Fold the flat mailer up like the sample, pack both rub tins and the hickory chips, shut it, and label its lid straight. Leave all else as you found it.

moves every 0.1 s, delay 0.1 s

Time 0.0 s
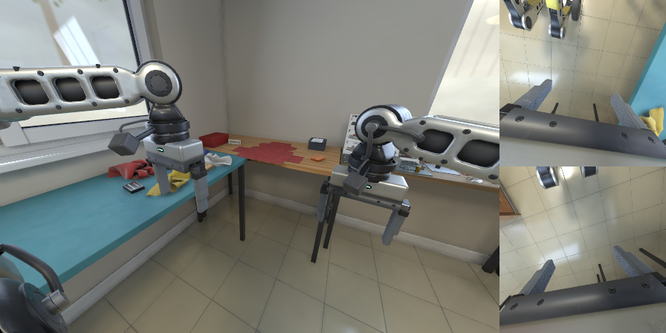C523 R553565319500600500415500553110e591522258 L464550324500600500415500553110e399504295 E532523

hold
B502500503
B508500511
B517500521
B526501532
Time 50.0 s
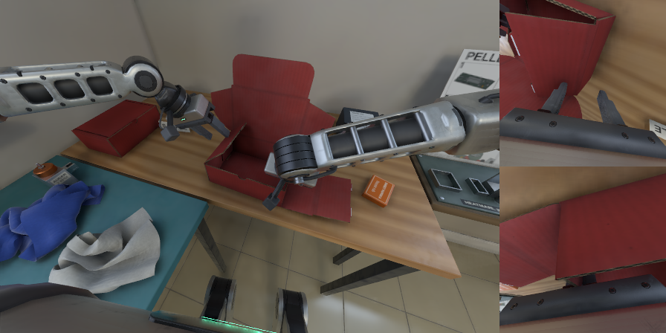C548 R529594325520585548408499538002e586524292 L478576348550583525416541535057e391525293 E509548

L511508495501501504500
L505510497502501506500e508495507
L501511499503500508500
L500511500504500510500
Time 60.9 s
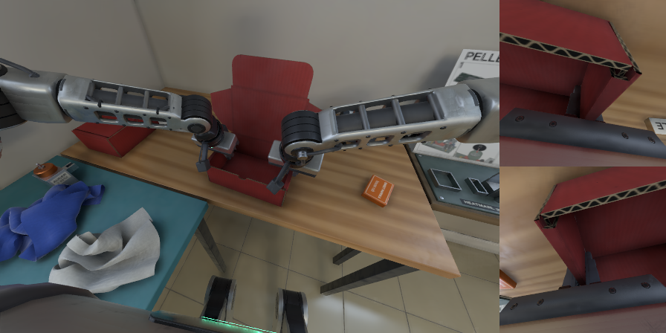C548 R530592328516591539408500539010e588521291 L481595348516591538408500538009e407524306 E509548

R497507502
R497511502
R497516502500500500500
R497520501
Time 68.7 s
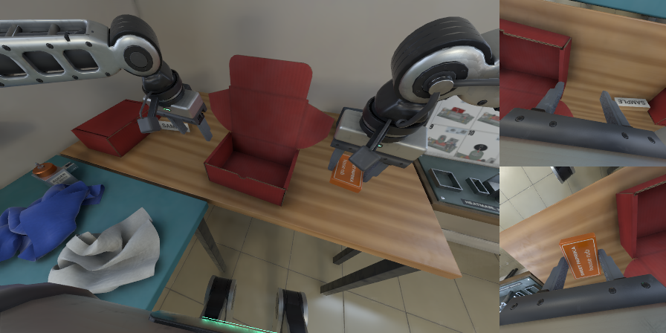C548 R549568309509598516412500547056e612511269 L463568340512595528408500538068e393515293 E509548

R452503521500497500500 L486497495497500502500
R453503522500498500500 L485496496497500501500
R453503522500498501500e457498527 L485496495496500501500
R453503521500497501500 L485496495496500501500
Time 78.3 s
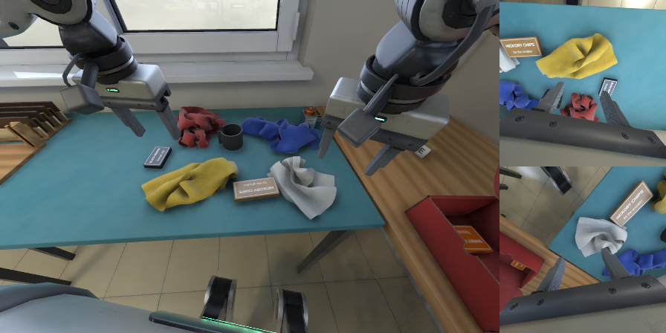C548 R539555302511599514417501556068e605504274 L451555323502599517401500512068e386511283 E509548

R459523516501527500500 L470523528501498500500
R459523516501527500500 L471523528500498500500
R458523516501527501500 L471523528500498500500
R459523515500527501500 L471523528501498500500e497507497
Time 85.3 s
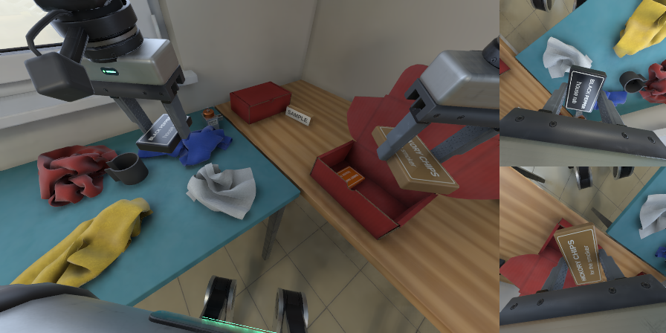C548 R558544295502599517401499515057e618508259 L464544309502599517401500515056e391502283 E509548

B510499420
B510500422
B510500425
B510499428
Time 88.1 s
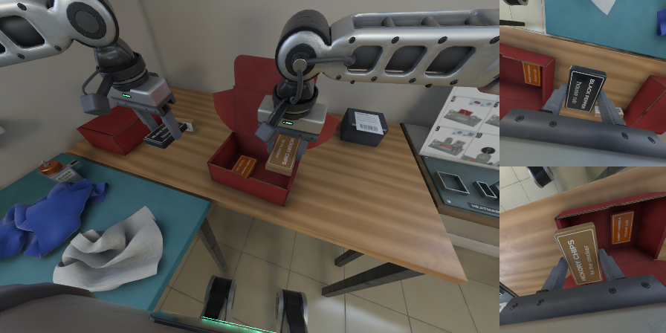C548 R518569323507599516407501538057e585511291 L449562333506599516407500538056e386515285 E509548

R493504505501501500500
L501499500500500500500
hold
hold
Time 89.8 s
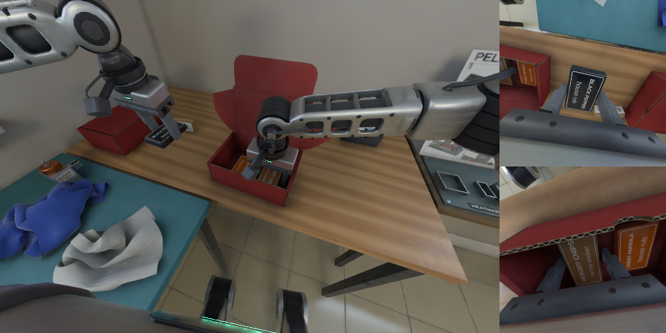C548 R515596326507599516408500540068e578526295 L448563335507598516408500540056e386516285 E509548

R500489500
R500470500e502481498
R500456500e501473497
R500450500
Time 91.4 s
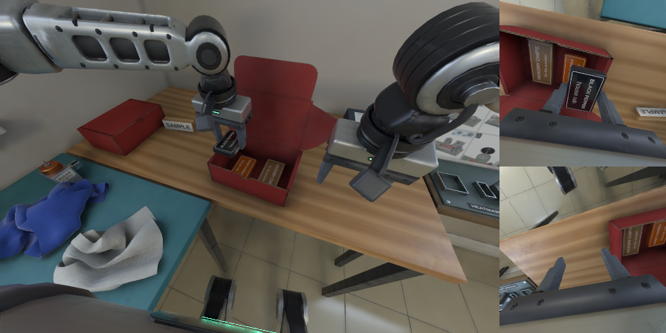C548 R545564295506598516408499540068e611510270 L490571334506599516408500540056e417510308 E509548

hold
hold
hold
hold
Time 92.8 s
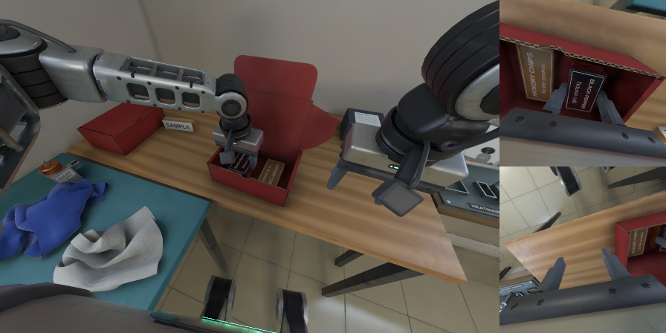C548 R547563292507599516408500540068e613510267 L495590334507598516408500540056e422519312 E509548

hold
hold
R500500500500500500460 L500501500500500500512
R500500500500500500460
R501500500500500500460
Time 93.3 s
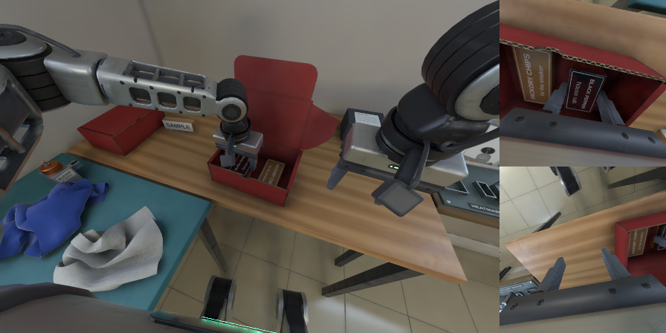C548 R547563292507599516408500540063e613510267 L495591334507598516408500540058e422520312 E509548

R501500500500500500468
R500500500
hold
L500491500e500492499
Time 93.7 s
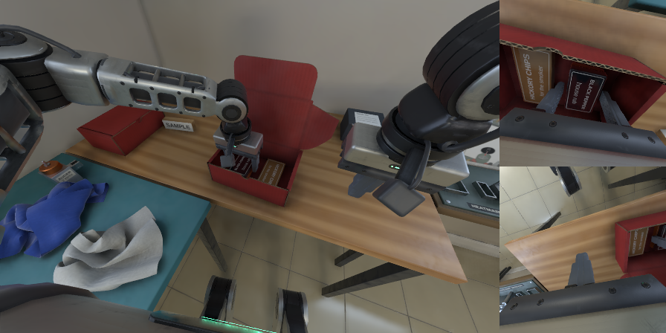C548 R547563292507599516408500540000e613510267 L495592334507598516408500540068e422521312 E509548

L500476500e497485497
L500465500e497482496
L500460500e497481495
L489464505
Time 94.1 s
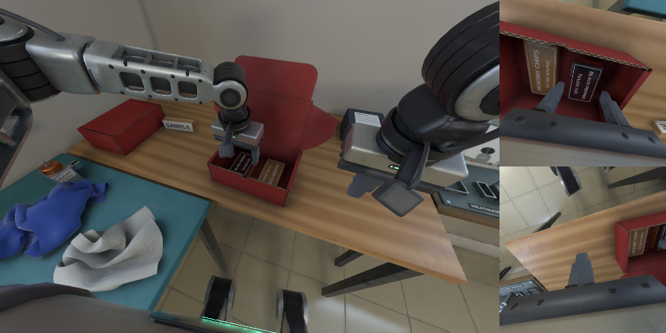C548 R547563292507599516408500540000e613510267 L495583334507598516408500540068e421515311 E509548

L470474513
R496491507499500500500 L460483515499500498500
R489476519497500501500 L462488509497500497500
R484466526496500502500 L465490504496501496500
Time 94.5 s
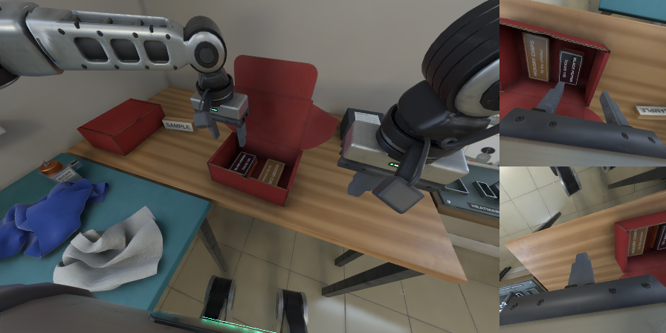C548 R546562294506599515408500540000e612510268 L484570338508598516408501540068e411512306 E509548

R483463528496500502500 L467491503497501495500e471503481
R484463529496500501500 L467491502497500495500
R484463529496500501500e475482515 L467490502496500496500
R483464528497500502500e473481513 L467490504495501495500
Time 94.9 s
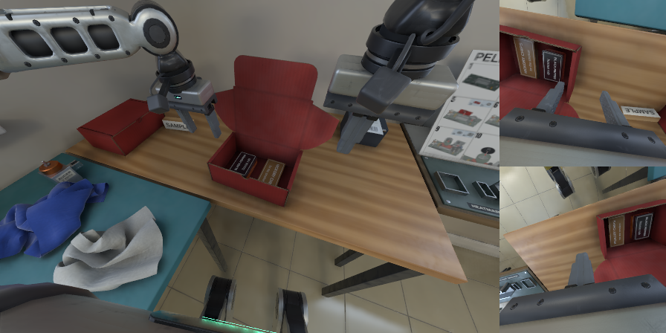C548 R539546306504600509408500540000e603503275 L469565340516598510409510540068e398514297 E509548

R483464528497500502500e471482512 L468489505495501494500
R484465530496500502500e468478509 L473489509493501491500
R483467532496500502500e463475507 L483486515490501487500
R483473536e459480509 L494486519488501484500
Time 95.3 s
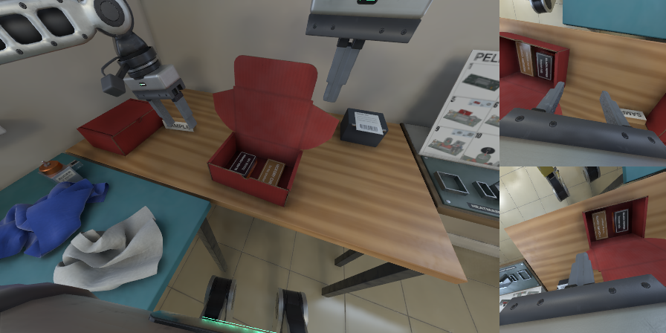C548 R532530318501600502408500540000e590494280 L455561342526597502411523540068e390516290 E509548

R483482541e456491513 L503487521487502483500
R484490544500501500500e453500516 L508487522487502483500
R485496542e450505515 L509488521488502484500
R488499534 L507490517490501487500
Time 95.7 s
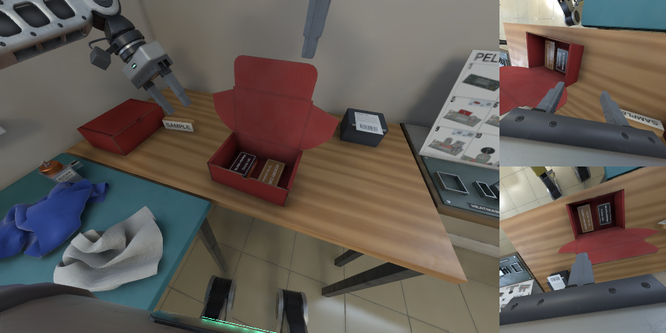C548 R524521336500600500408500540000e570489286 L455554351549585482422552535068e396518297 E509548

R494500518501500500500 L503495509495500493500
hold
L500499500
hold
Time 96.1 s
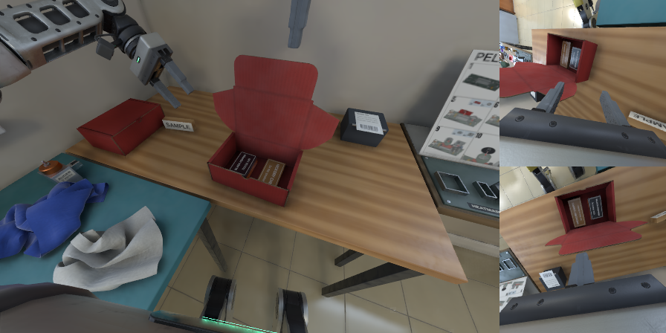C548 R520520344500600500408500540000e558491289 L457552356559576474430565531068e402520302 E509548

hold
R500508501 L500500500500500500460
R500515501 L500500500500500500460
R500515501 L500500500500500500460
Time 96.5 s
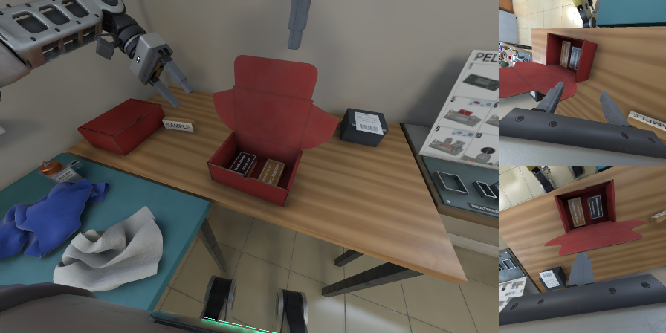C548 R520521345500600500408500540000e559491289 L457551356559576475430565531062e402520302 E509548

R500510500 L500500500500500500469
R499506499
R499504497
R497504493
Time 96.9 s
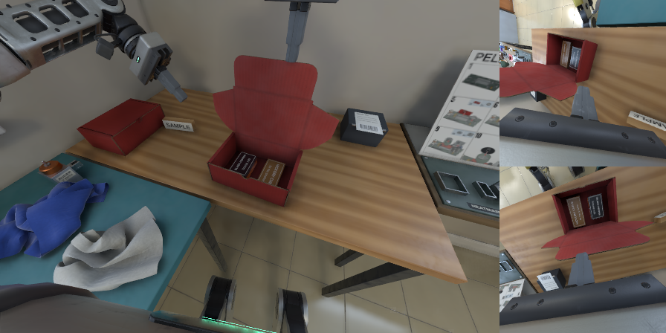C548 R520526345500600501408500540000e561493290 L457551356559576475430565531000e402520302 E509548

R495505488
R493508484
R492511482
R492517481
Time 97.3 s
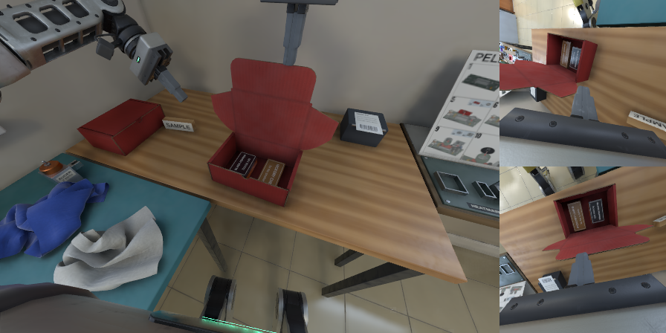C548 R518526340500600501408499540000e565492289 L457551356559576475430565531000e402520302 E509548

R492523482
R494530485
R495532489
R496529491
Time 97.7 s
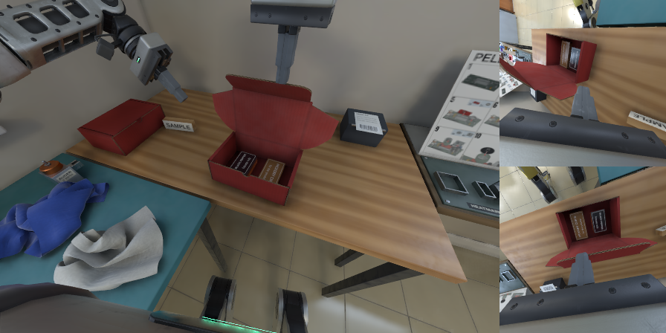C548 R515533331500600501408500540000e570493288 L457552356559576475430565531000e402520302 E509548

R497528494
R500527499e505507503
R501525502
R502521504
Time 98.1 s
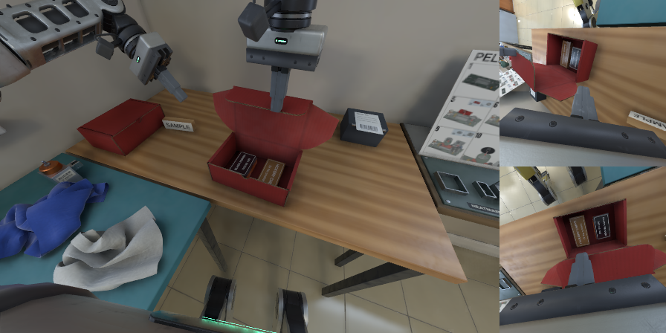C548 R513544329500600500408500540000e573497289 L457551356559576475430565531000e402520302 E509548

R503518506
R502510505
R501501501
R499486496
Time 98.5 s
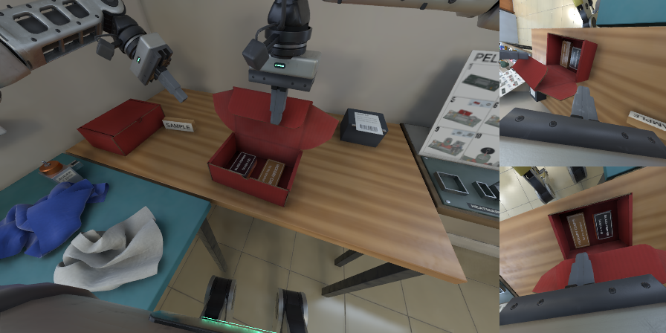C548 R514551331500600500408500540000e574500291 L457552356559576475430565531000e402520302 E509548

R498470494
R499456499
R505452504
R523468496
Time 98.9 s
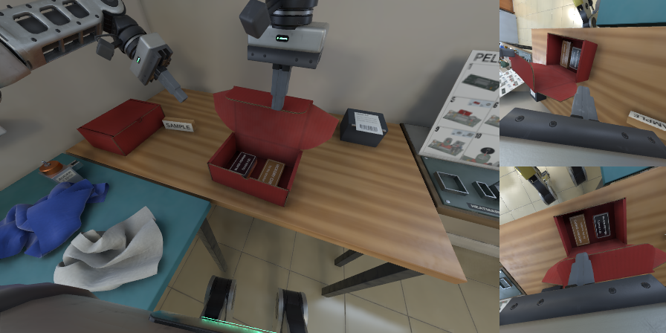C548 R514539329500600500408500540000e572495289 L457552356559576475430565531000e402520302 E509548

R540488484e538494483
R548500480501500502500e550500478
R546505481502500506500e555509475
R541515483505500513500e562522470
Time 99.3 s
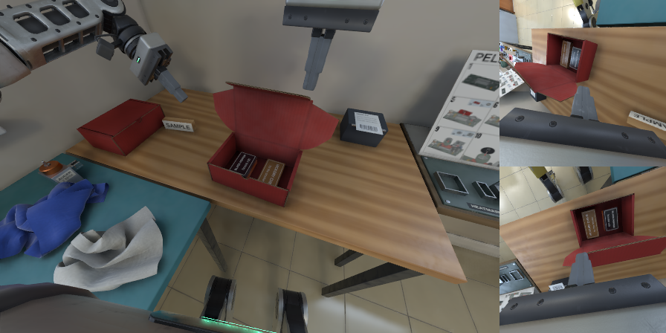C548 R529531324499600501408498540000e585492282 L457552356559576475430565531000e402520302 E509548

R536525485508500520500e566535461
R532530487510500525500e564545451
R530530487511500527500e556550443
R529530488512500527500e545548435
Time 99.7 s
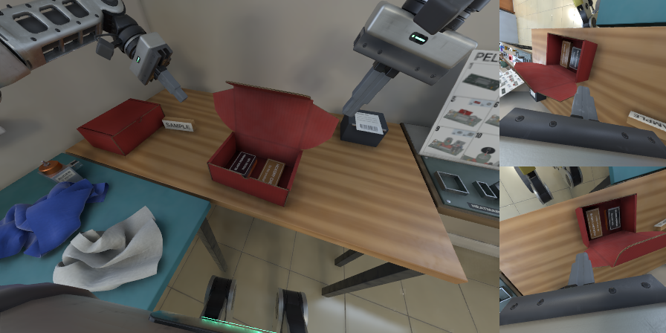C548 R545541318471595513413468538000e614506265 L457551356559576475430565531000e402520302 E509548

R527527489511500525500
R517516493506500515500
R506505498
hold
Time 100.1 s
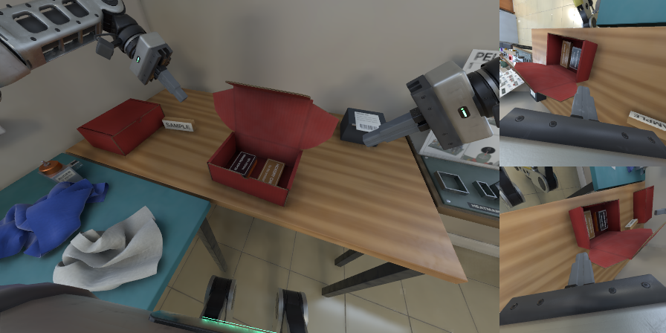C548 R555551313441577526430436530000e627523241 L457551356559576475430565531000e402520302 E509548

hold
hold
hold
R500503517 L512503510
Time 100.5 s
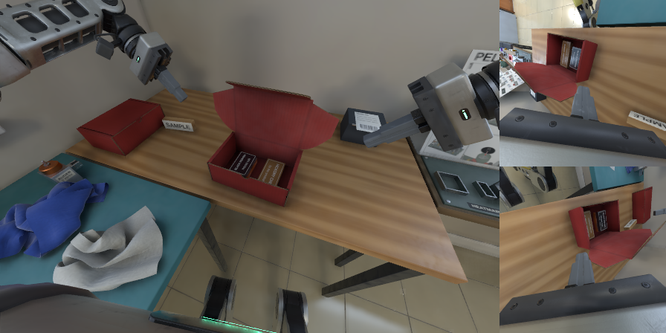C548 R556551313441577525430436530000e628523240 L457551356559576475430565531000e402520302 E509548

R499506532 L525506520
R498508536 L529509523499500501500
R496506531 L526507518
R492503521 L521503509
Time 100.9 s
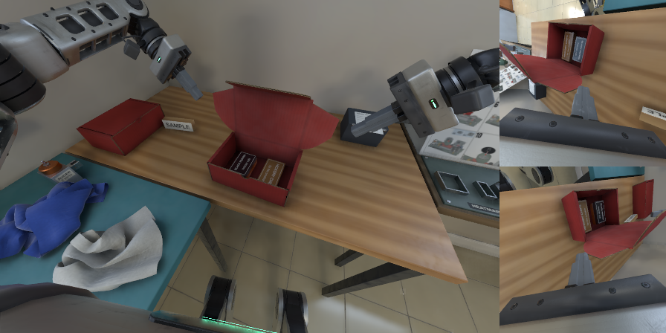C548 R555554326441577525430436531000e625523250 L466554363559577474430564530000e412520308 E509548

R490501512 L515502502
R492500506 L510500499
R495500502 L506500497
R495500497 L501500494
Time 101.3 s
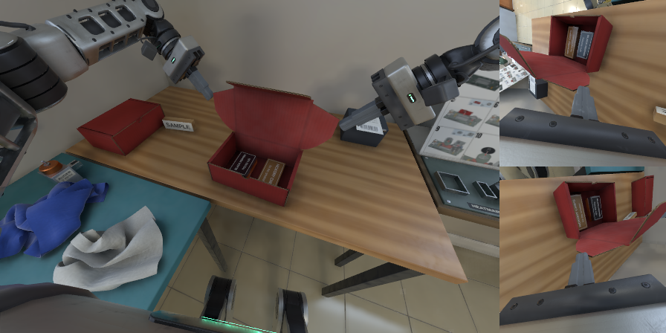C548 R551554331441577525430436531000e622522256 L473555365559577474430564530000e418521311 E509548

R494499492 L498499491e488496495
R491499488 L498499486
R487499485 L498499480
R481498485 L502498476
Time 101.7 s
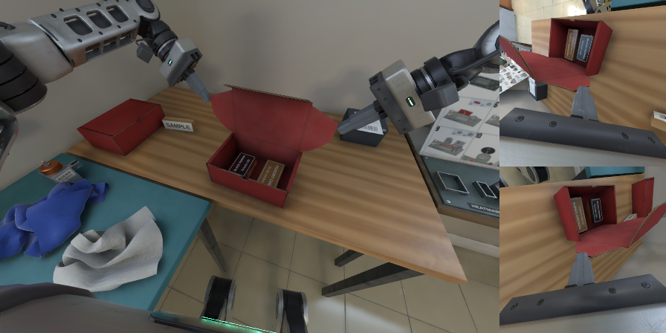C548 R549555327442577525429436531000e623522255 L471555360559577475429564530000e413520308 E509548

R477498486501500501500e498494502 L506498474
R475498489 L511498474
R475498493 L513498477
R474499498 L516499481
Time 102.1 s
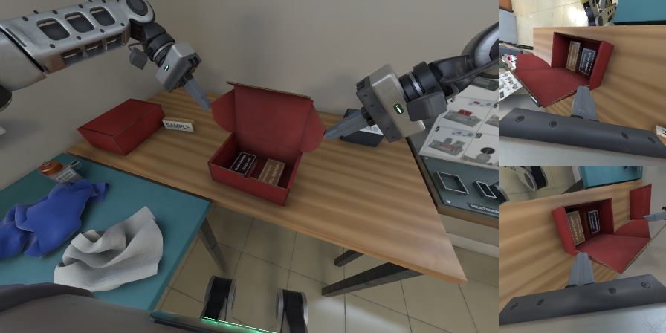C548 R540554321441577526430436531000e622521256 L474554349559577475429564530000e404520303 E509548

R475499502 L518499484
R479500505 L518500487
R483500506 L517500491e503495501
R490500504 L511500496e503495501
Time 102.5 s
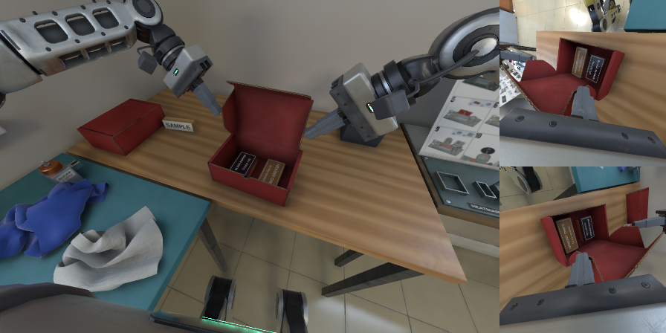C548 R529554323441577526430436530000e618519263 L482554343559577474429564530000e403520302 E509548

R499500501 L501500500e501500501
R515500495 L485500508
R530500490 L472500515
R537500492 L470500521
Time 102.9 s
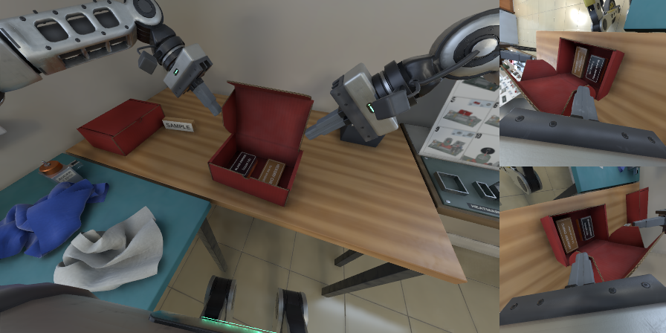C548 R533554322441577526430436530000e619519262 L479554345559577474430564530000e403520302 E509548

R535501496 L473501523
R522501499e506502486 L484501515
Re501497496 L495500505
hold
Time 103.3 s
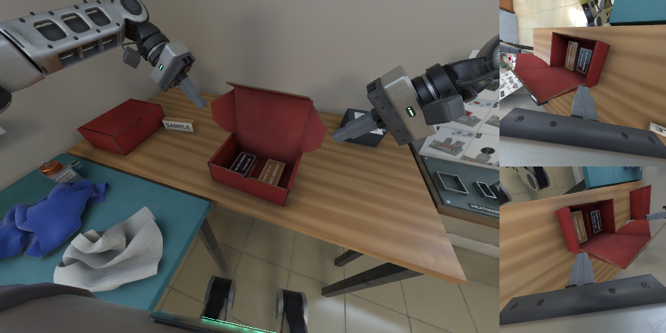C548 R544554320441576526430435530000e624522252 L470554352559576474430564530000e403521303 E509548

hold
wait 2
L501501500
hold
hold
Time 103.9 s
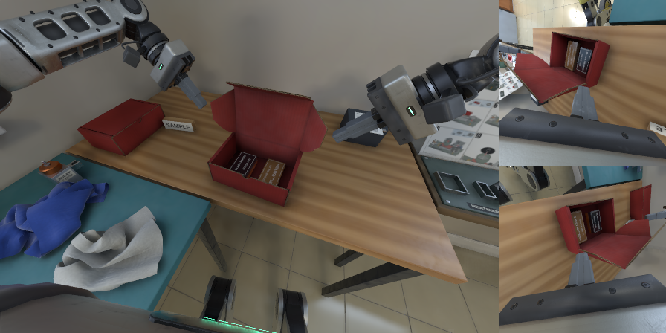C548 R544554320441576526430436530000e624521252 L470554352559577474430564530000e404521303 E509548

hold
R498495516 L514495510
R495491530 L527490518
R489494526 L528493510e524492513
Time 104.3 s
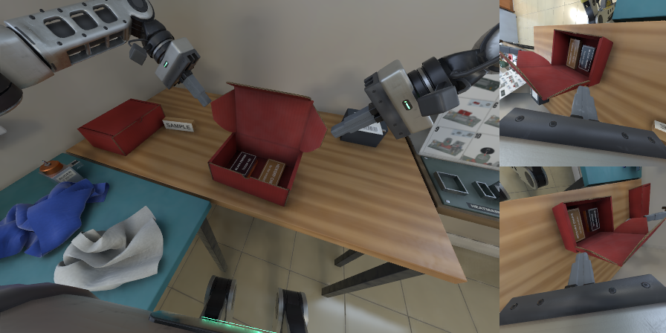C548 R544552325441576526430436530000e623521254 L474553355559577474430564530000e406520305 E509548

R482498515 L522498497
R480499509 L519500491
R482500508 L518500492
R488500504 L512500494
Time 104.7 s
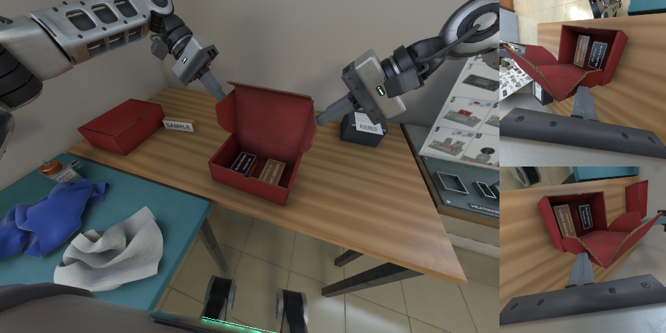C548 R536552332441577526430436530000e618519264 L484552354559577474430564530000e413519308 E509548

R493501500 L505501494
R493503491 L498503489
R491504483 L494504482
R489507478 L492507478
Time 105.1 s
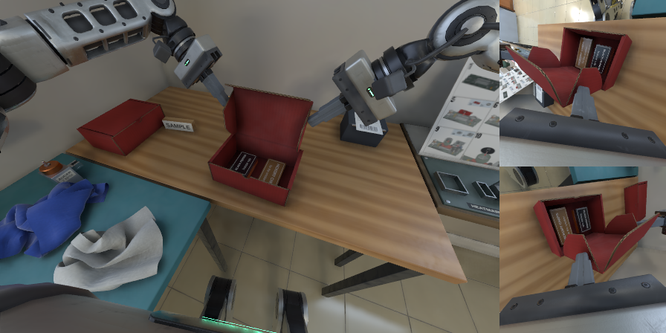C548 R533552329441577526430436530000e616519266 L485552350559577475429564530000e411519307 E509548

R488510477e504498493 L491510476e478502487
R489513477 L491513476
R489516478 L491516477
R490520478 L491520478
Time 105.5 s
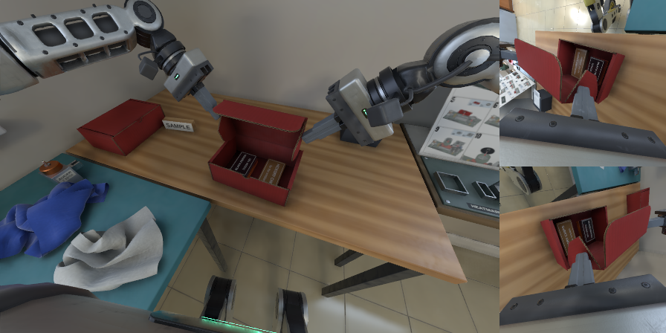C548 R529556320441576526430436530000e618518263 L481556341559577475429564530000e401520301 E509548

R490523480 L492523479
R491525483 L493525482
R493526486 L494526485
R495525489 L496525489
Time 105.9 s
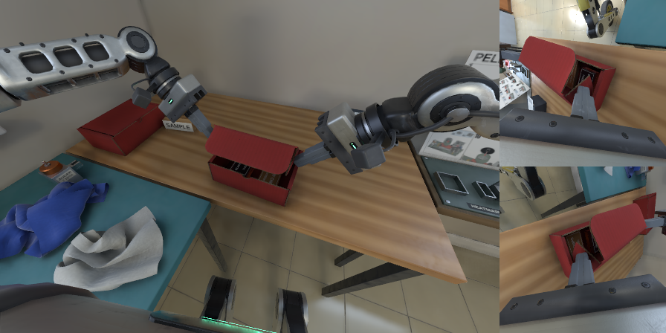C548 R525566312441577526430436530000e619521261 L477566333559577475429564530000e394524296 E509548

R496521492 L498522492
R498513496 L499513495500501500500
R499502499 L500503499
R501489504e499492500 L502489503e502494503
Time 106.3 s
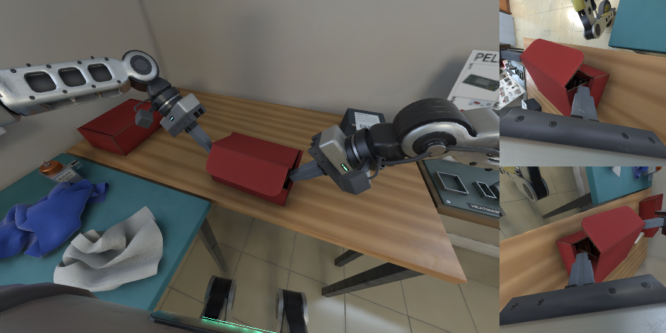C548 R524573309441577526430436530000e620525261 L476573330559577475430564531000e392528294 E509548

R503477508 L504477507e506488505
R504475510 L505476510
R505480510 L504480510
R510487505 L497487510
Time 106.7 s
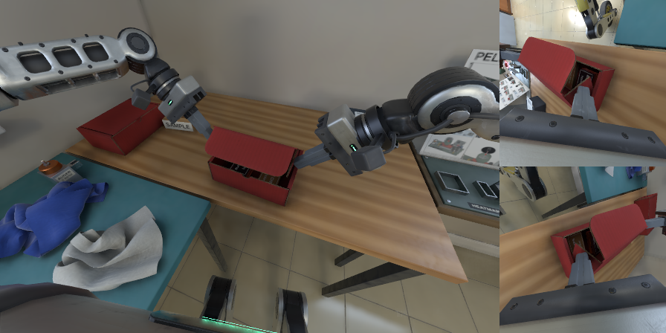C548 R525564312441577526430436531000e619521261 L477564333559577474430564531000e394524296 E509548

R514494499 L490494509
R510498498 L491497506
R503499499
hold
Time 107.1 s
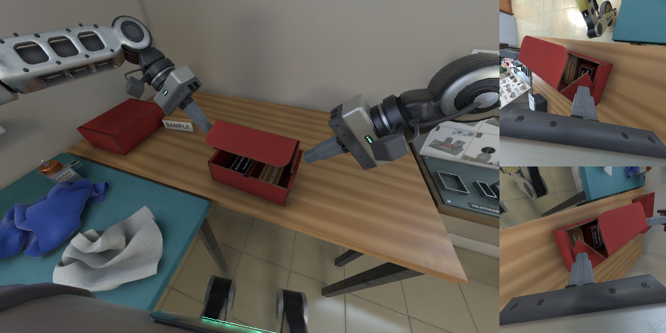C548 R529562313441576526430436530000e621521258 L475562336559577474430564531000e395523296 E509548

hold
R507481498497505499540 L501505505501500502500
R512465496494511498540 L502510509502500505500
R503470499489519496540e492473506 L503511510502500506500
R490484505484526494540 L503510510503500506500
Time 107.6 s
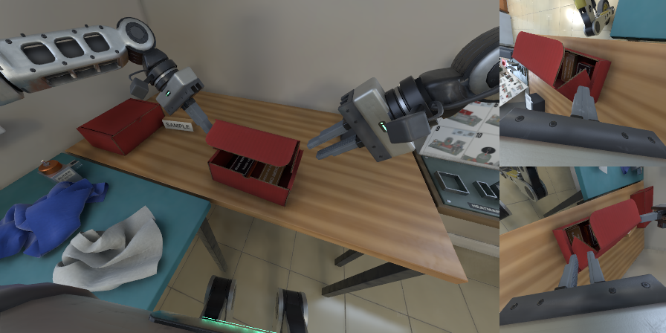C548 R532554312444578527432438539034e622518256 L475564338556579475428561532000e396523298 E509548

R483493508483530493537 L502511510503500505500
R482496508483531493500 L503511509502500505500
R481496507483532493500 L504512508502500505500
R480496507483532493500e458470527 L504512507502499505500
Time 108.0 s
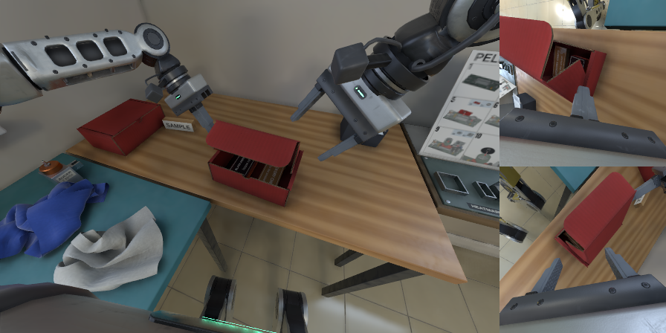C548 R526549314464590526452459578080e610504268 L476569343549584478423554534000e401522301 E509548

R480497507483531493500e456474523 L504512506502499504500
R481496506483531494500e456480521 L504512504502500503500
R480496505483531494500e456486519 L505511502
R479498506483531494500e455491518 L504509501
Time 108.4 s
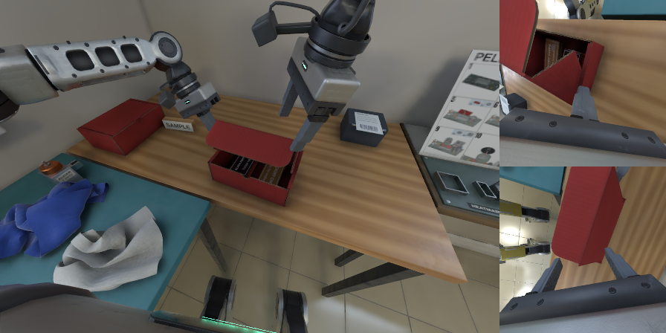C548 R517547317485598513493486599080e591493279 L478574345544588481419548535000e404523304 E509548

R475507507484529494500 L503508500
R473516508486525494500 L503506499500500501500
R477523507492515497500 L503506498
R484524506 L503505499500500500500
